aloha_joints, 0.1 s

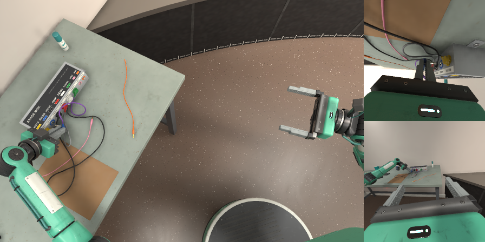R joints 40 28 -18 137 -121 62 8, 509 -67 246, 56 82 -7, 83 -56 5, 110. L joints 62 57 -30 46 94 -81 -66, 724 640 44, 54 -46 -70, 68 73 5, 6. Torso joints 457. Camera 340 288 959, 30 -8 -95, -29 -96 -1
[1.074, 0.990, -0.532, 0.807, 1.638, -1.405, -1.145, 0.05, 0.693, 0.489, -0.312, 2.387, -2.116, 1.089, 0.146, 1.00, 0.457]

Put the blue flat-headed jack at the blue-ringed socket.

[1.079, 0.987, -0.533, 0.799, 1.636, -1.409, -1.148, 0.06, 0.693, 0.489, -0.312, 2.387, -2.116, 1.089, 0.146, 1.00, 0.457]
